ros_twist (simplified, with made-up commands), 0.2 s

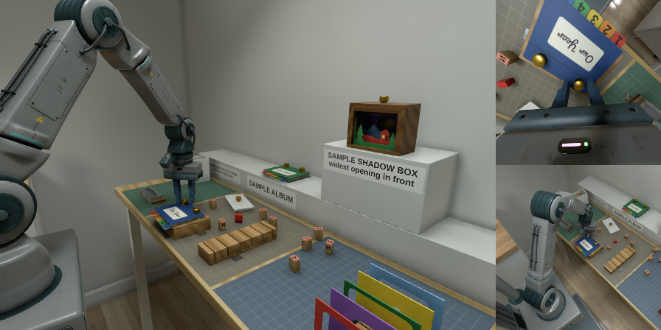R 475 245 62, 0 1 -100, -71 71 0, 34. Base. Camera 198 -605 408, 50 83 -26, 86 -52 -2

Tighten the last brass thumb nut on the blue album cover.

twist: {linear: {x: 0.000, y: 0.000, z: 0.000}, angular: {x: 0.00, y: -0.01, z: 2.13}}
gripper: {position: 0.034}
cmd_vel: {linear: {x: 0.000, y: 0.000}, angular: {z: 0.00}}
